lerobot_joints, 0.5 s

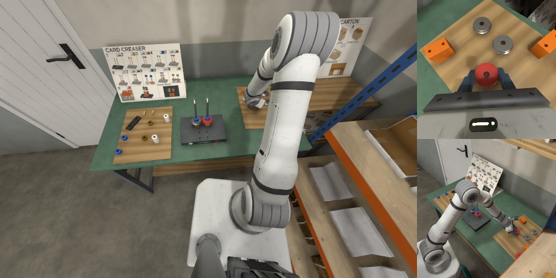R joints 0 34 117 -106 21 -47, 649 -75 30, 54 -35 -77, -54 -84 0, 53. Torso joints 449. Base. Camera -7 156 646, 52 5 -85, 9 -100 0
{"j1.pos": -0.3, "j2.pos": 34.4, "j3.pos": 116.8, "j4.pos": -105.8, "j5.pos": 21.2, "j6.pos": -46.9, "grip.pos": 48, "t1.pos": 449.3, "forward.pos": 0.0, "left.pos": 0.0, "turn_left.pos": 0.0}

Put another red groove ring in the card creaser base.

{"j1.pos": -4.9, "j2.pos": 22.2, "j3.pos": 122.0, "j4.pos": -88.4, "j5.pos": 19.8, "j6.pos": -66.5, "grip.pos": 39, "t1.pos": 449.4, "forward.pos": -0.1, "left.pos": 0.0, "turn_left.pos": 0.0}
